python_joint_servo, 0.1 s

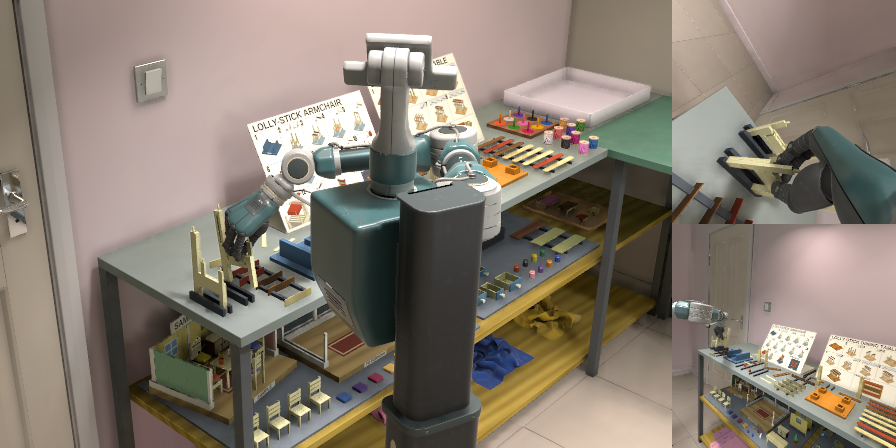R joints 85 32 -94 98 100 -42 -59, 532 78 103, 38 16 -91, -33 94 2, 4, tips 15 36 125, 24 57 125, 6 55 125, -10 42 56, -22 41 51. Torso joints 666. Base. Camera -1165 732 1037, 80 -42 -43, -46 -89 1
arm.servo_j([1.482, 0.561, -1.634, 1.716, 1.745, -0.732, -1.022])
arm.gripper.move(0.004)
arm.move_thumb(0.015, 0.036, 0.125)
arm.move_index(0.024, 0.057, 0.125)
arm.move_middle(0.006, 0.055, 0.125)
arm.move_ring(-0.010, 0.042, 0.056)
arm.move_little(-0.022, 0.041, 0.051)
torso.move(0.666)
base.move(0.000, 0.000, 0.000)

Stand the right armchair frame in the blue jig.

arm.servo_j([1.494, 0.648, -1.587, 1.717, 1.835, -0.802, -1.124])
arm.gripper.move(0.000)
arm.move_thumb(0.017, 0.049, 0.121)
arm.move_index(0.023, 0.052, 0.124)
arm.move_middle(0.006, 0.048, 0.122)
arm.move_ring(-0.010, 0.042, 0.057)
arm.move_little(-0.021, 0.041, 0.051)
torso.move(0.664)
